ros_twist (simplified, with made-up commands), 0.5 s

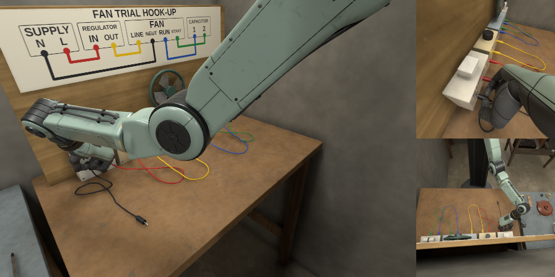R 680 331 48, 35 30 -88, 14 -95 -27, 2, tips 21 39 129, 25 66 132, 8 55 76, -14 52 67. Base. Camera -19 317 465, 75 -46 -48, -54 -84 -4

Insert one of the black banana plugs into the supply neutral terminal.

twist: {linear: {x: 0.000, y: 0.000, z: 0.000}, angular: {x: 0.00, y: 0.00, z: 0.00}}
gripper: {position: 0.019}
thumb: {thumb_x: 0.003, thumb_y: -0.012, thumb_z: 0.001}
index: {index_x: -0.004, index_y: 0.037, index_z: -0.005}
middle: {middle_x: 0.000, middle_y: -0.003, middle_z: 0.023}
ring: {ring_x: 0.002, ring_y: -0.006, ring_z: 0.023}
cmd_vel: {linear: {x: -0.001, y: 0.000}, angular: {z: 0.002}}
